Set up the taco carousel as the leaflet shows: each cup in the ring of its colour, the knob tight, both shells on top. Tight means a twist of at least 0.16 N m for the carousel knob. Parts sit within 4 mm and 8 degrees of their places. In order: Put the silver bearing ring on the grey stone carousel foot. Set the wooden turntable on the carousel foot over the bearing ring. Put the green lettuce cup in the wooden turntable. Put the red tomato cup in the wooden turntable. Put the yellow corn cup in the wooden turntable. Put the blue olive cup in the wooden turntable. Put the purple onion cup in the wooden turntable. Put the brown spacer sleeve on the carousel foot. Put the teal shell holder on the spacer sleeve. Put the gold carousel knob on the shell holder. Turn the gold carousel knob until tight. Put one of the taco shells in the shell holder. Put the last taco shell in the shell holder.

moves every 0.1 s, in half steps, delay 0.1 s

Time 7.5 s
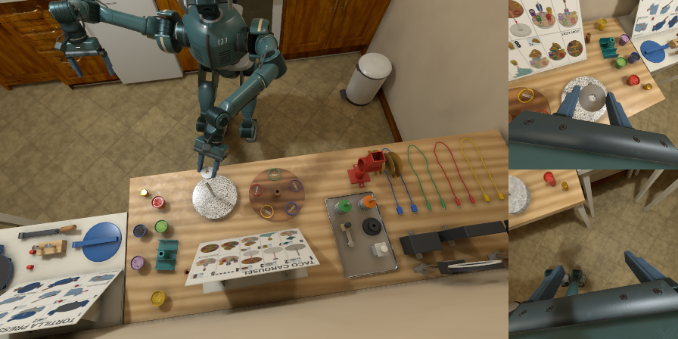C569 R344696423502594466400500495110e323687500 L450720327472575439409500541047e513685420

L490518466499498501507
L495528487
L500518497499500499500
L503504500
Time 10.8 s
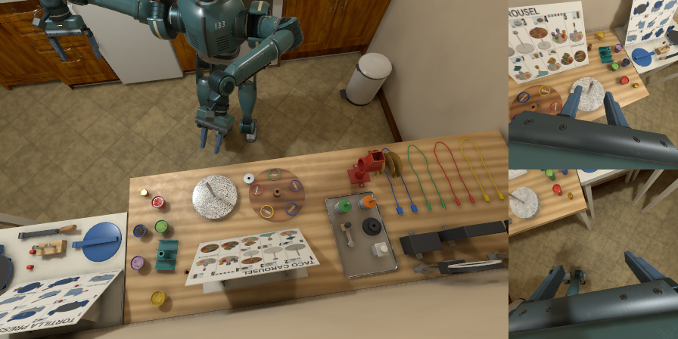C569 R344673423502594466400500495110e323666499 L458689339473574439409500541041e525658427

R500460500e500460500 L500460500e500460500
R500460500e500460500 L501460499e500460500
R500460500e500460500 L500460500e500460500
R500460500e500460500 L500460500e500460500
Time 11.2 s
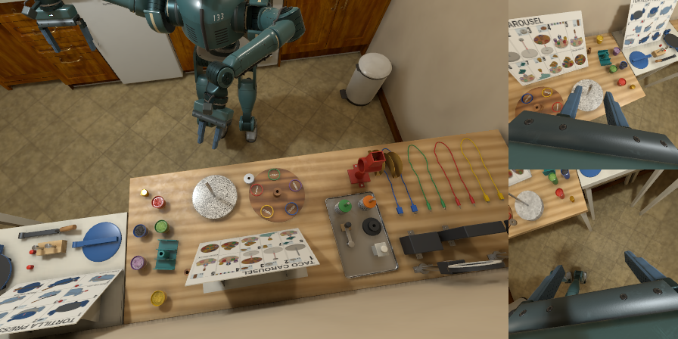C569 R344664423502594466400500495110e323658499 L458680339473574439409500541041e525649427

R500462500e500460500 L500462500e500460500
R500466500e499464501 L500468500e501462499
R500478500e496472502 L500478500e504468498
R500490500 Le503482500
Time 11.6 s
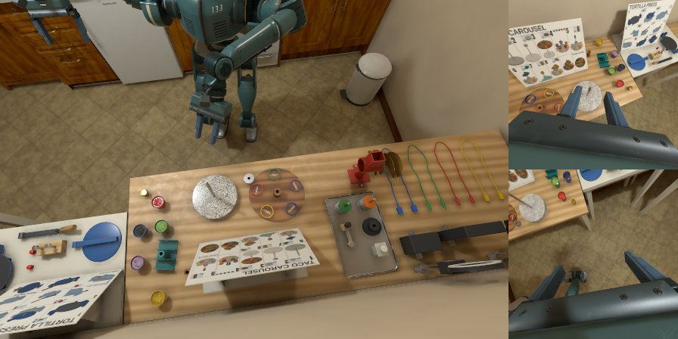C569 R344657423502594466400500495110e323649499 L458673339473574439409500541041e525640427

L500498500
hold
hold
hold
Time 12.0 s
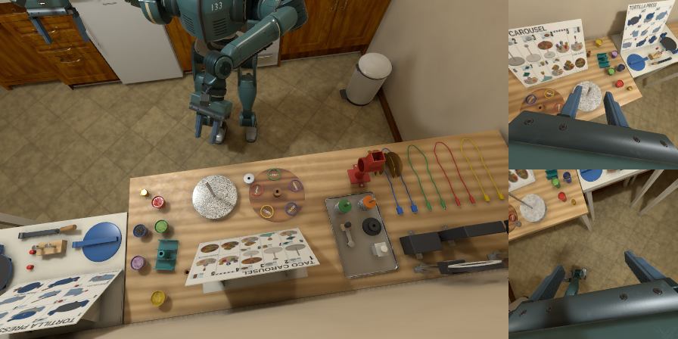C569 R344656423502594466400500495110e323648499 L458672339473574439409500541041e525638426

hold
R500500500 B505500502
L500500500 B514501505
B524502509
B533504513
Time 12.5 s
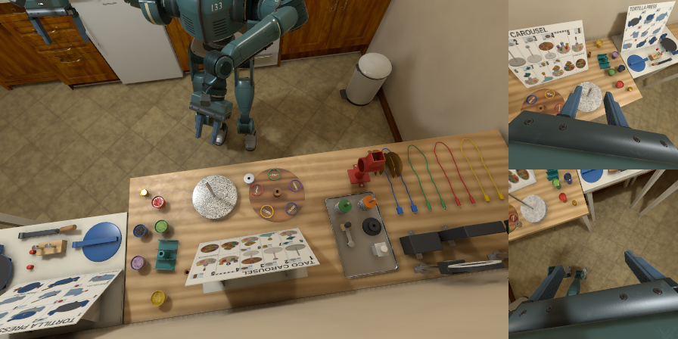C569 R344656421502594466400500494110e323648496 L459671338473574438409500540041e525638425

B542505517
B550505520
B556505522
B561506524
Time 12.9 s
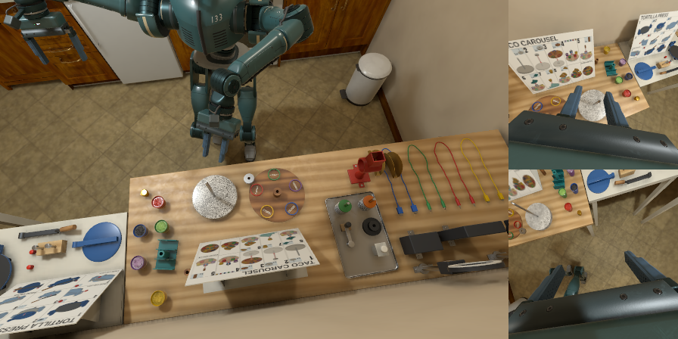C569 R348656398503594466401500489110e323648473 L466672321476574437407500536041e529638411

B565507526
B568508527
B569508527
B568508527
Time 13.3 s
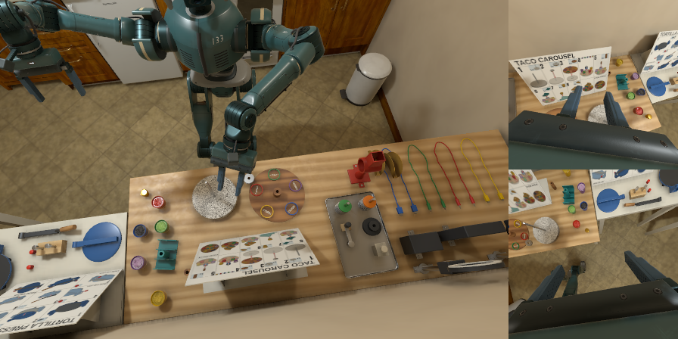C569 R356656363506594467402500482110e325647435 L479672294481574436404500529041e535638389

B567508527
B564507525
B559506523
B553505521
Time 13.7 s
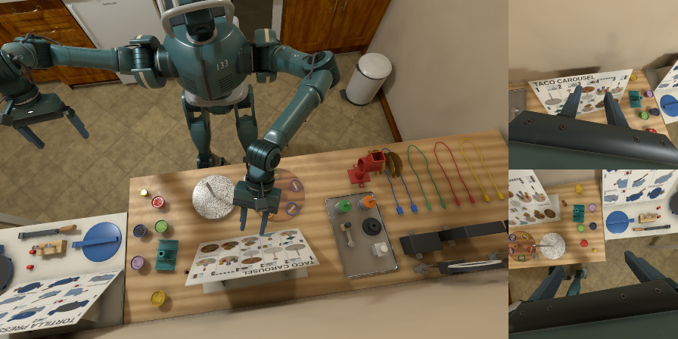C569 R367656326509594467403500474110e330647397 L496672268486574434402500521041e543638367

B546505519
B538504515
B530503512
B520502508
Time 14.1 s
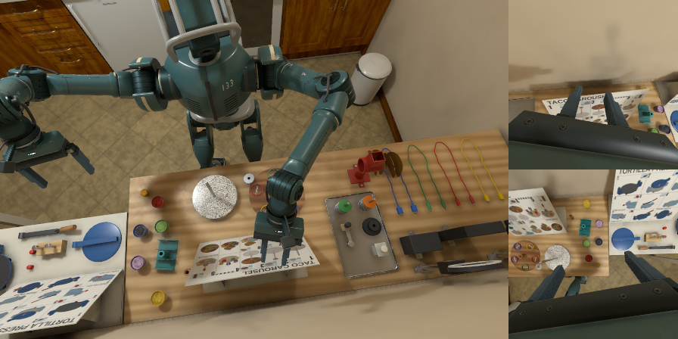C569 R376656301510594468405500469110e336647370 L508672250490574434401500516041e550638352

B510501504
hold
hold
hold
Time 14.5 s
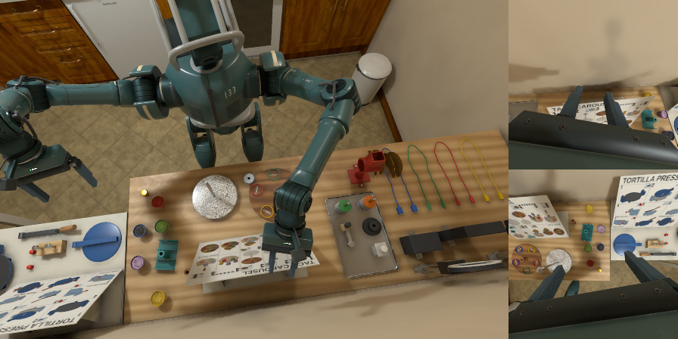C569 R379656295511594468406500467110e338647362 L512672246491574434401500514041e552638348

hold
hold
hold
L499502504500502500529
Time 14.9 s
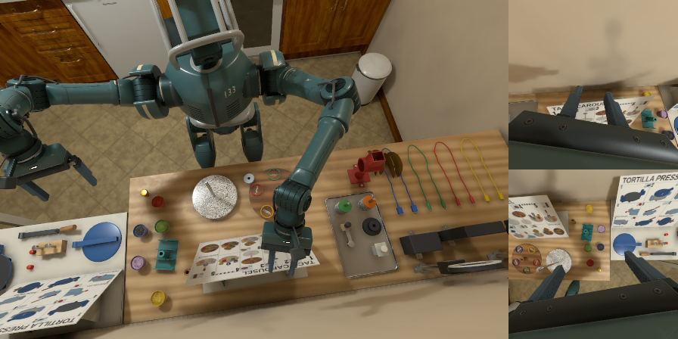C569 R379656295511594468406500467110e338647363 L512672246491574434401500514041e552638349

L495516514500510500500
L490534532500518500500
L485554552500528500500
L479568568501538501500
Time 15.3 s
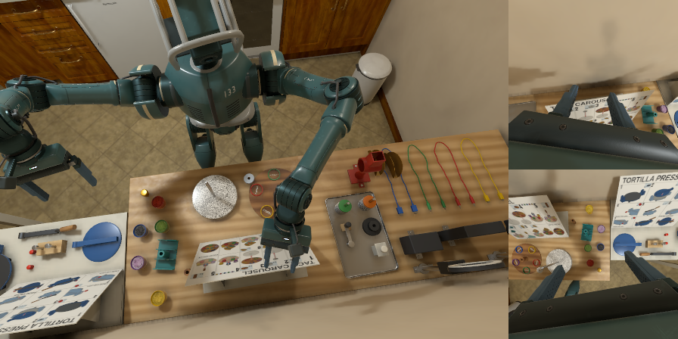C569 R379656295511594468406500467110e338647362 L511676249486574434402501521059e556639350

L478574575501542501500
L477576576501542501500
L475576578501544501500
L477576579501544501500
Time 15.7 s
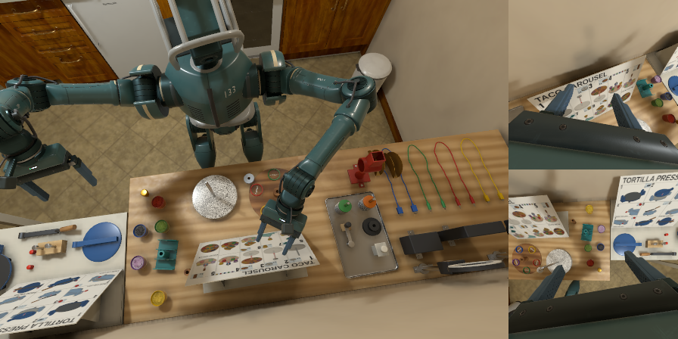C569 R379656295511594468406500467110e338647362 L506691264468574441412501548070e569647356

L478576577501544501500e541546524
L478574577500542500500
L478576577500542500500
L480576579501544501500
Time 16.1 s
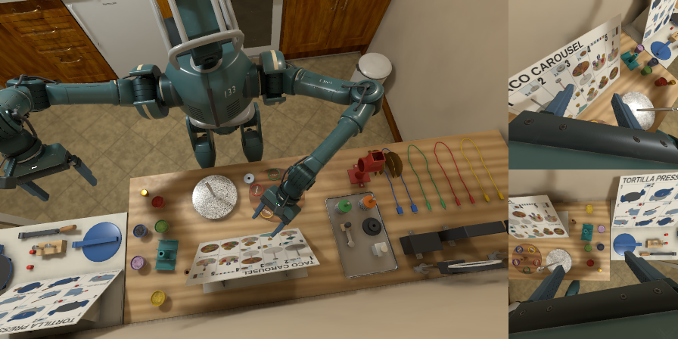C569 R379656295511594468406500467110e337647362 L501707281451574454432501573070e578657362

L480574579501542501500
L481576580503542500500
L481574580500542500500
L482574579500542500500e507540504
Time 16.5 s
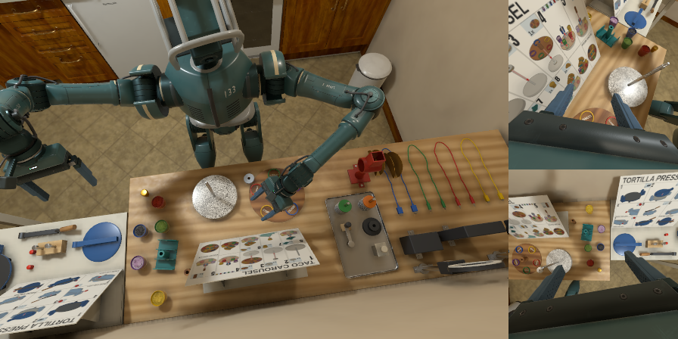C569 R379656295511594468406500467110e337647362 L497723298440574472458500591070e583668365

L482574579500542500500e504534501
L483574582501544501500e501536499
L483574582501544501500
L484574580500542500500
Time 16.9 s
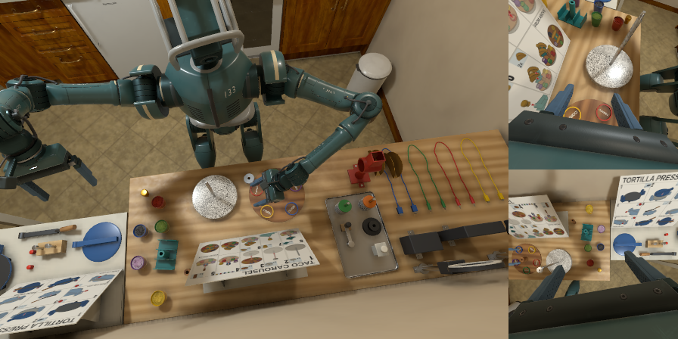C569 R379656295511594468406500467110e338648362 L493739315434574492488501599070e584677366

L484574580500542500500
L487574580501542499500
L488570576501540499500
L489564568500538500500
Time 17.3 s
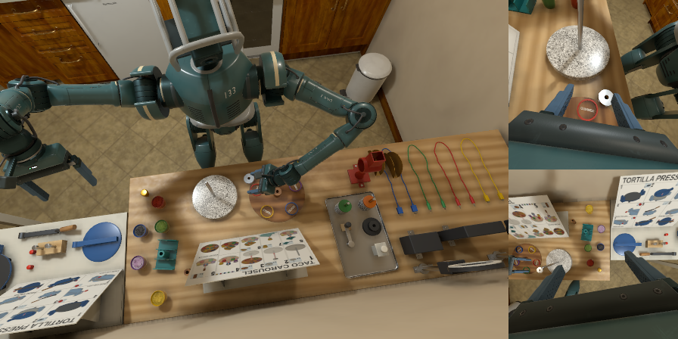C569 R379656295511594468406500467110e338648362 L490756332434574513519500598070e583685363

L493550553500528500500e486520482
L496532534500518500500
L498514514500508500500
hold
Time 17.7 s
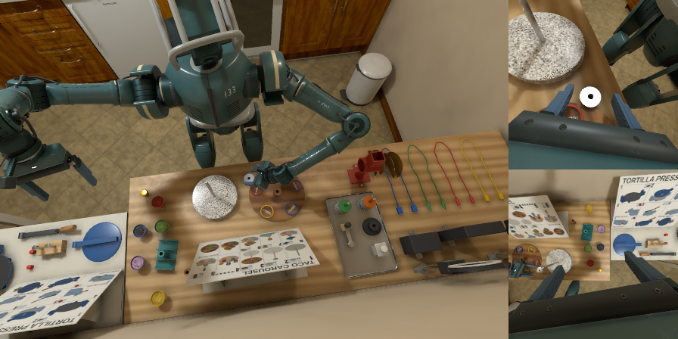C569 R379656295511594468406500467110e338647362 L488766343439574526540500592070e580690359

hold
L496508499497500492500
L493518499494500486500
L491526498492500485500
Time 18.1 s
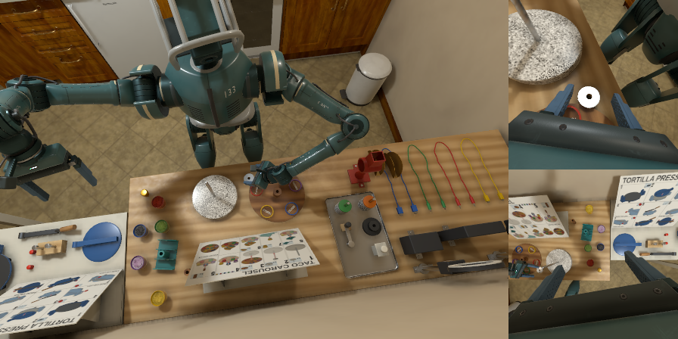C569 R379656295511594468406500467110e338648362 L488768343441576527541500591070e579690358

L493532499492500485500
L496532499495500490500
L499528499498500496471
L501518501
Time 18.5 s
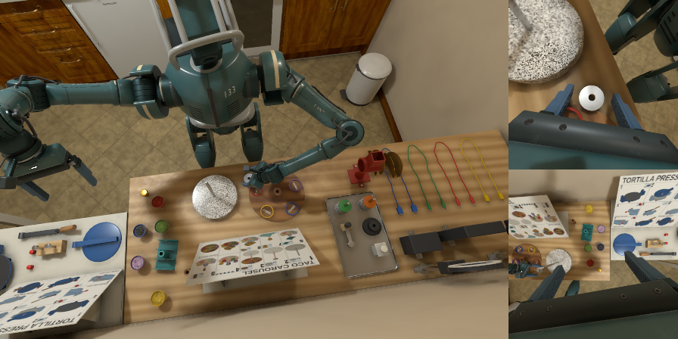C569 R379656295511594468406500467110e338647362 L486774343448583523541500591070e575690352

L501508501
hold
hold
hold
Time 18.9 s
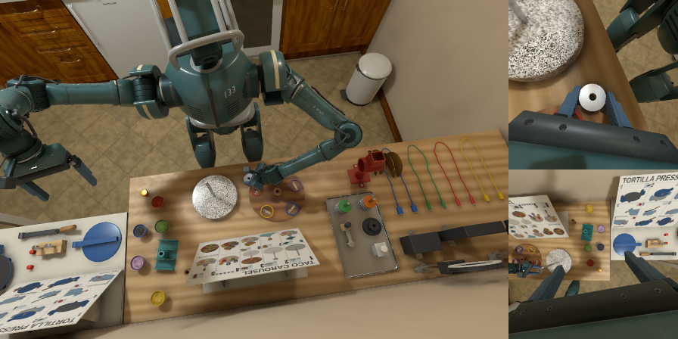C569 R379656295511594468406500467110e338647362 L486777343449583523541500591044e574691352

hold
hold
L499476499
L497452497500498500500
L485430489501492501500e504462501
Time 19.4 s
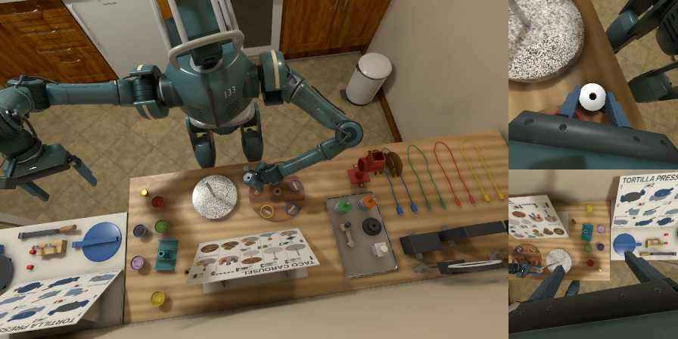C569 R379656295511594468406500467110e338648362 L486773343449583522541500591044e575690352

L471416479502484504500e501458499
L457408469503478506500e498458493
L452408467502474507500e494456492
L450410466502472507500
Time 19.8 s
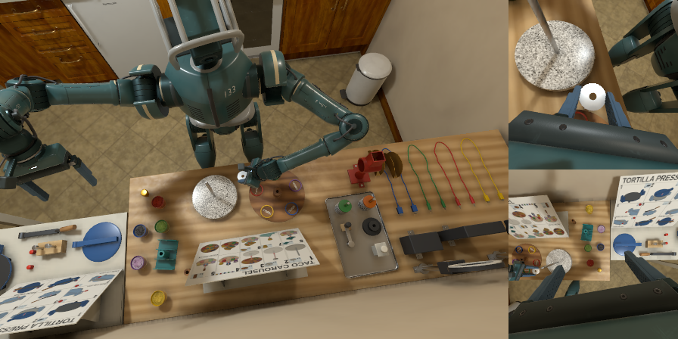C569 R379656295511594468405500467110e337647362 L479756338444581517529500596044e575682352

L450408463500472508500
L450410463500472508500
L450410463500472508500
L453412463500472508500e477442490
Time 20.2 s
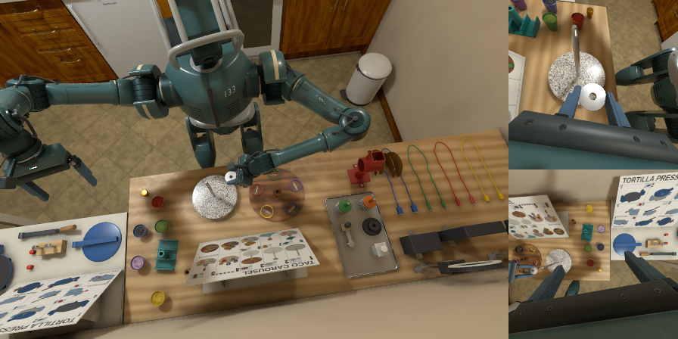C569 R379656295511594468406500467110e337647362 L469736331437578505508500600044e572672349

L459420468500474506500
L469440475500480506500
L479462484499488504500
L491482492
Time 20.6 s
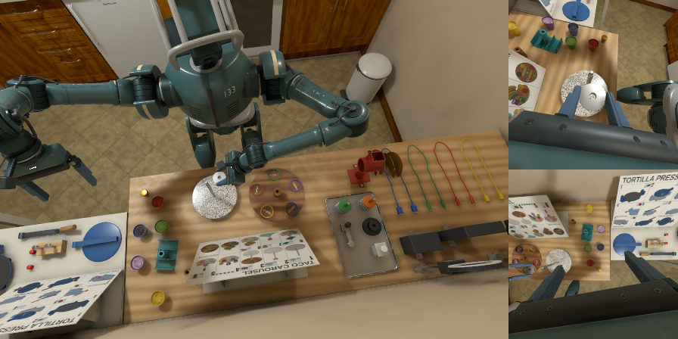C569 R379656295511594468406500467110e338647362 L461721325434575494492500600044e567661347

L497494497
hold
hold
L477502495
L454504491
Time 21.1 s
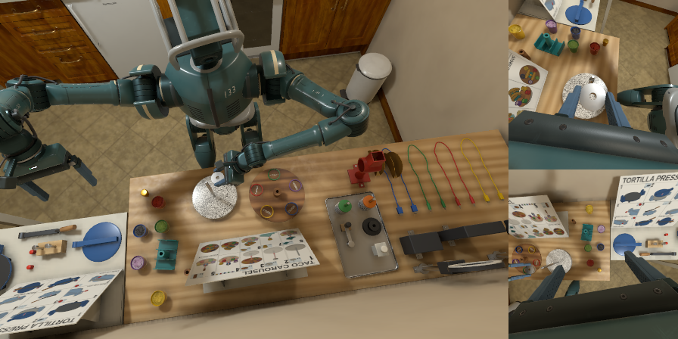C569 R379656295511594468406500467110e338647362 L460720324434575493490501600044e567660347

L444508490
L451512491
L470520494
L490526499
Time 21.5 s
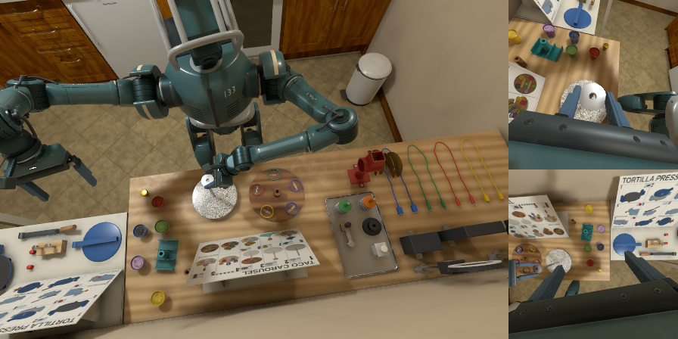C569 R379656295511594468405500467110e338647362 L450721322434575493491500600044e557659340

L500526500
L503524500
L500514500
hold
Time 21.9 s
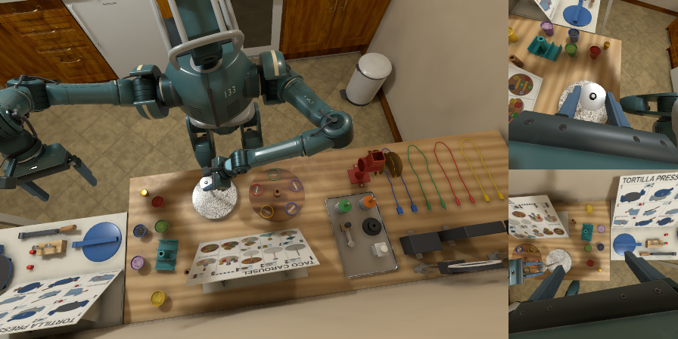C569 R379656295511594468406500467110e338647362 L448727322434575493491500600044e554661338

hold
hold
L501522501e493500496
L501546501
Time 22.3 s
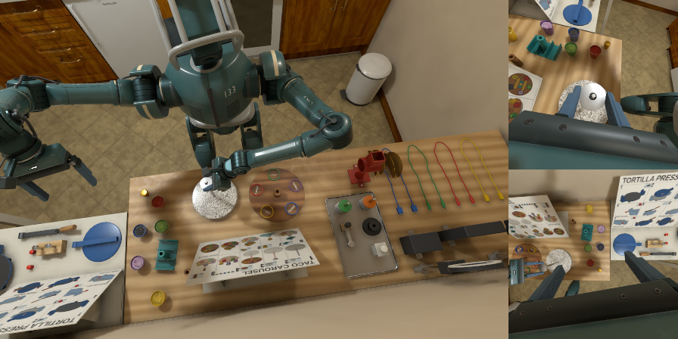C569 R379656295511594468406500467110e338647362 L448728322434574493490501600044e554661338

L500568500
L500582500
L501590501
L501590501
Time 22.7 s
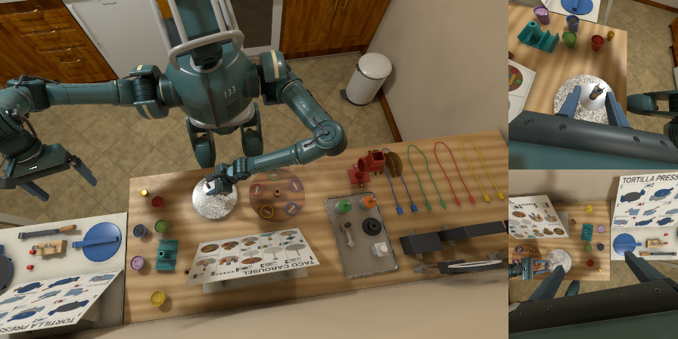C569 R379656295511594468406500467110e338648362 L448744322434574493491500600044e551667335

L501590501e491574489
Re500500500 L501588501e491572492
L501572501e494558497
L503556503
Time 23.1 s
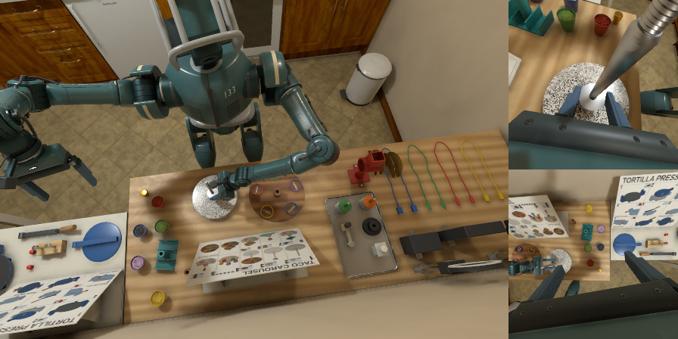C569 R379656295511594468406500467110e338648362 L448763322433574493490500600044e549682332

L503540503
L503530503501500499516
L500516503
L500506503
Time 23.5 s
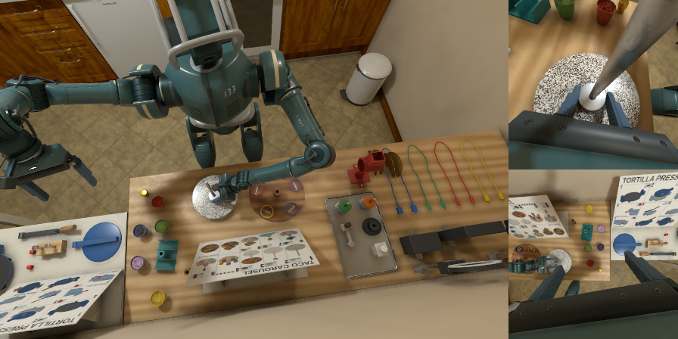C569 R379656295511594468406500467110e337647363 L448771322433574493490500599050e549690332

hold
L501500499
hold
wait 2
L517488502
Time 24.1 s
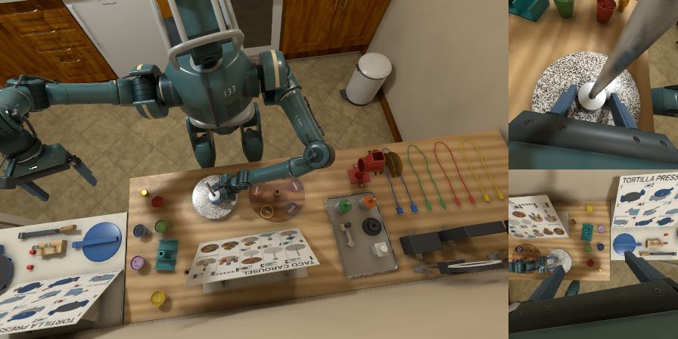C569 R379656295511594468406500467110e337647363 L448771322434575493490500600060e548690332

L537474504
L558466504
L572466504e557450530
Re500498503 L587474503e572464546
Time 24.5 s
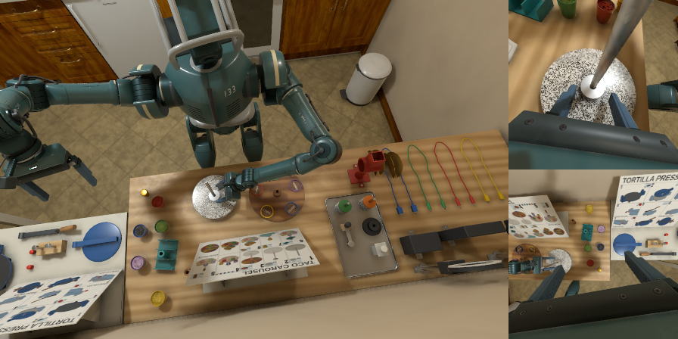C569 R379656295511594468406500467110e337647363 L456767322434575493490500600060e554684335

L595486505e588492564
L599492507e598520586
L599494507
L599496507
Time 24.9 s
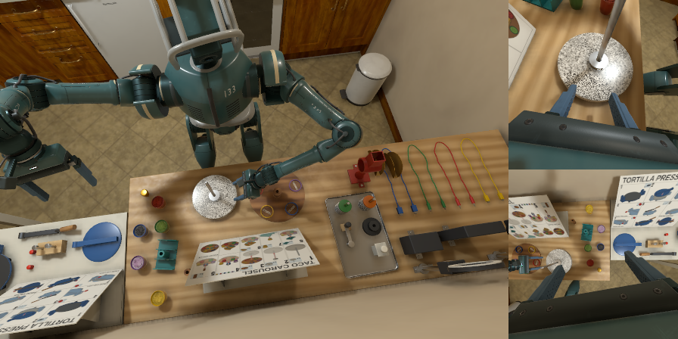C569 R379656295511594468406500467110e337647363 L476762323434575493490500599060e572682349

L601494502
L602494504
L601494502500502500500
L594496504
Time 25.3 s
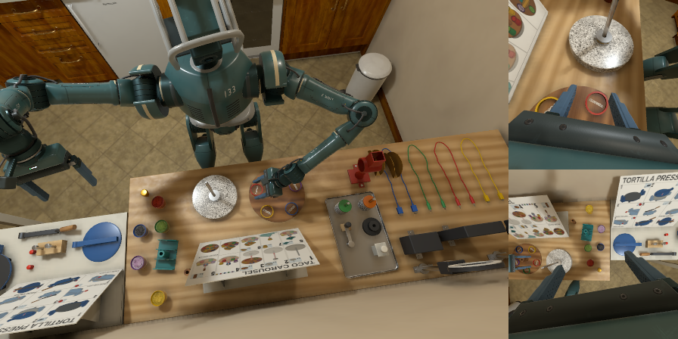C569 R379656295511594468406500467110e338647363 L498761324434575493490500600060e586685369

L587496503
L565498503
L543498501
L520500499
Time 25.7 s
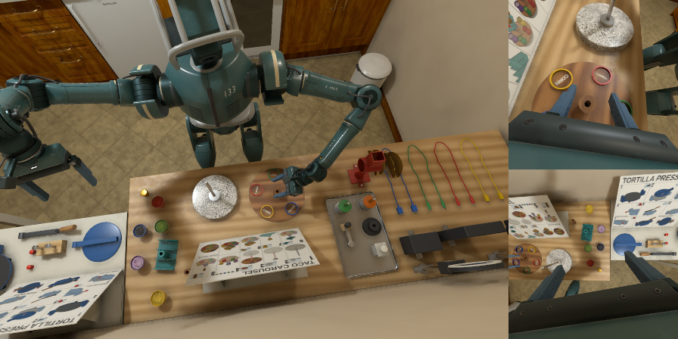C569 R379656295511594468406500467110e338647363 L516760325434575494491500600060e591685383

hold
hold
hold
L493520499
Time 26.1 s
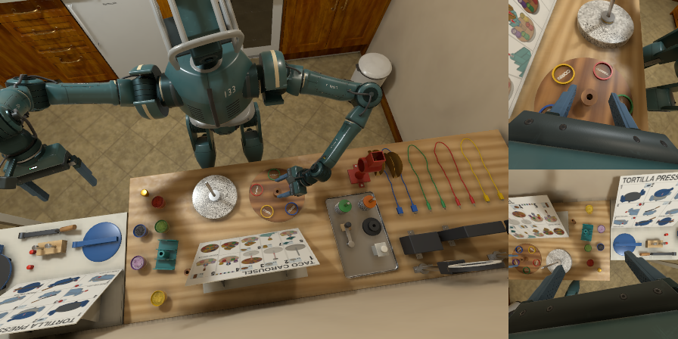C569 R379656295511594468406500467110e338647363 L519760325434575494491500600060e592685385

L488540495
L490550496e492512471
L494548497e492510473
L499544499
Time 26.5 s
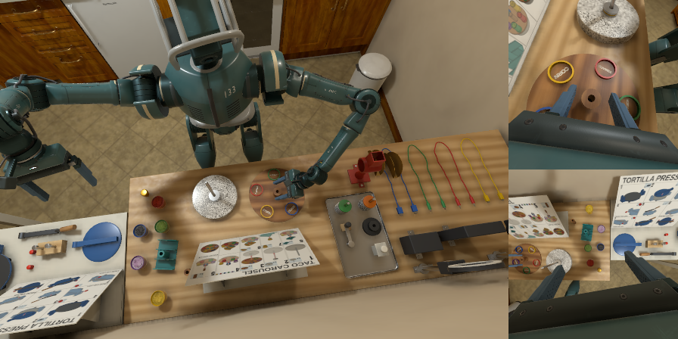C569 R379656295511594468406500467110e338647363 L517768325434575494491500600060e590687381

L500538500
L500522500
L500508500
hold
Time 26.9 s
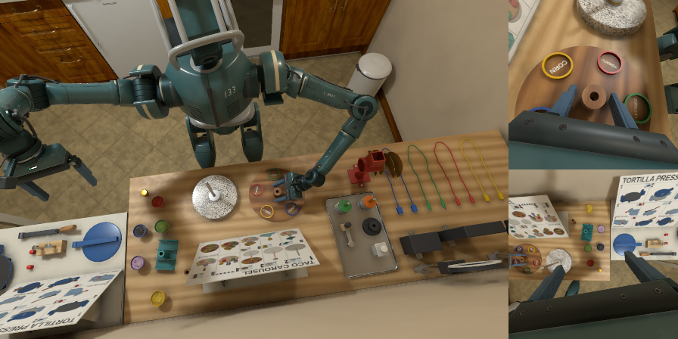C569 R379656295511594468406500467110e338647363 L516775324434574494491500600060e589690377

L500500500500500500469
L500500500
hold
L500502500
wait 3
